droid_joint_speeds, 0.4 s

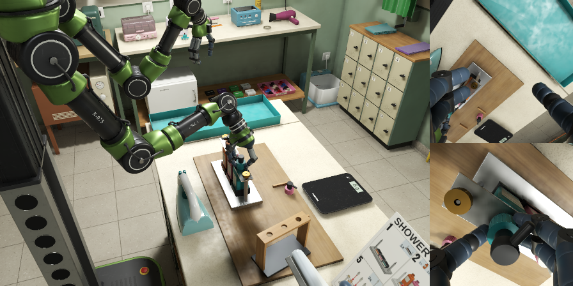R joints -22 17 83 -38 -86 -111, 586 -90 169, 0 0 -100, -65 76 0, 23, tips 0 -19 144, 12 21 146, -12 21 146. L joints 2 26 121 -24 -111 -159, 554 277 434, 0 0 -100, 79 62 0, 69, tips 0 44 146, 12 -43 147, -12 -43 147. Torso joints 833. Base. Camera 236 -1040 1006, 21 78 -59, 96 -28 -3

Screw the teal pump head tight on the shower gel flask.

[0.00, 0.01, -0.05, 0.00, 0.03, 0.02, 0.94, 0.000, 0.000, 0.000, 0.000, 0.000, 0.000, 0.000, 0.000, 0.000, 0.00, 0.01, -0.02, 0.00, 0.01, 0.00, 0.44, 0.000, 0.000, 0.000, 0.000, 0.000, 0.000, 0.000, 0.000, 0.000, -0.001, 0.000, 0.000, 0.000]
